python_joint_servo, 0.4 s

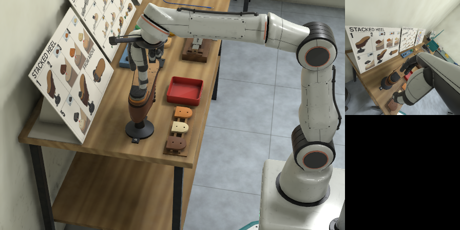R joints -6 3 86 -64 97 48, 598 -66 293, 1 2 -100, 36 -93 -1, 79, tips 21 17 176, 33 117 178, 9 117 177, -14 57 94, -30 55 85. Torso joints 370. Camera 302 1293 1329, 11 -75 -65, -99 -16 2
arm.servo_j([-0.097, 0.055, 1.502, -1.124, 1.689, 0.835])
arm.gripper.move(0.079)
arm.move_thumb(0.021, 0.017, 0.176)
arm.move_index(0.033, 0.117, 0.178)
arm.move_middle(0.009, 0.117, 0.177)
arm.move_ring(-0.014, 0.057, 0.094)
arm.move_little(-0.030, 0.055, 0.085)
torso.move(0.370)

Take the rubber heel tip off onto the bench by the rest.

arm.servo_j([-0.024, 0.223, 1.422, -1.216, 1.806, 1.043])
arm.gripper.move(0.080)
arm.move_thumb(0.022, 0.016, 0.176)
arm.move_little(-0.029, 0.055, 0.085)
